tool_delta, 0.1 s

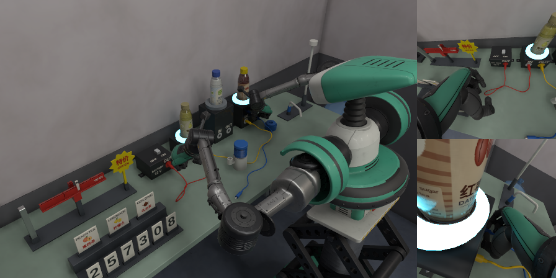R 229 982 1528, -18 97 19, 74 0 67, 2, tips 16 35 105, 18 60 109, 7 45 63, -10 43 56, -22 42 51. L -74 819 991, 26 91 32, 94 -16 -31, 14, tips 17 -26 106, 17 -68 108, 7 -44 74, -10 -40 66, -22 -40 59. Base. Camera 1012, -1 58 81, 100 1 0

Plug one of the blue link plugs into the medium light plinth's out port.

R483499465500500500505t500495501i500504499m500499502r500499501l500499501 L500500500500500500501t500500500i500499500m500500500r500500500l500500499 B500500500
